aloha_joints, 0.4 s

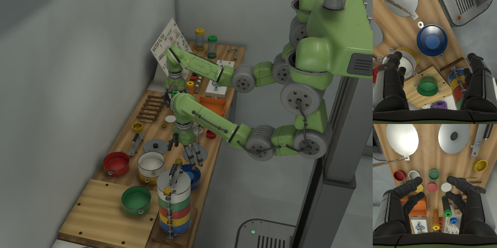R joints 0 16 38 56 126 140 125, 586 -199 190, 0 0 -100, 100 2 0, 48, tips 18 -32 146, 18 32 147, -18 32 146, -18 -31 146. L joints -13 -20 69 60 126 140 103, 464 113 177, -1 0 -100, -82 58 1, 126, tips 19 74 147, 18 -74 147, -18 -74 147, -18 74 147. Torso joints 831. Base. Camera 182 1158 1224, 20 -75 -63, -97 -25 -1
[-0.218, -0.351, 1.203, 1.044, 2.197, 2.448, 1.801, 1.00, 0.019, 0.074, 0.147, 0.018, -0.074, 0.147, -0.018, -0.074, 0.147, -0.018, 0.074, 0.147, 0.002, 0.277, 0.660, 0.973, 2.196, 2.449, 2.179, 0.38, 0.018, -0.032, 0.146, 0.018, 0.032, 0.147, -0.018, 0.032, 0.146, -0.018, -0.031, 0.146, 0.831, 0.000, 0.000, 0.000]

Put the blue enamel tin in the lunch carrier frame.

[-0.265, -0.239, 0.870, 1.094, 2.402, 2.140, 2.052, 1.00, 0.019, 0.074, 0.147, 0.018, -0.073, 0.147, -0.018, -0.074, 0.147, -0.018, 0.074, 0.147, 0.002, 0.278, 0.660, 0.972, 2.196, 2.449, 2.179, 0.38, 0.018, -0.032, 0.146, 0.018, 0.032, 0.147, -0.018, 0.032, 0.146, -0.018, -0.032, 0.146, 0.831, 0.000, 0.000, 0.000]
